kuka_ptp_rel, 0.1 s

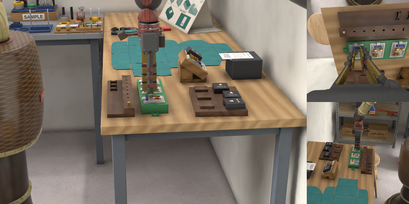R joints 7 20 37 94 1 28 -12, 554 -65 75, 0 0 -100, -8 100 0, 15. Torso joints 229. Base. Camera 569 -1565 603, 0 93 -36, 100 0 -1

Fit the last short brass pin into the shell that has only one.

PTP_REL {A1 1.48, A2 -1.07, A3 0.60, A4 1.46, A5 0.03, A6 -0.97, A7 -1.50}
GRIP(16.9)
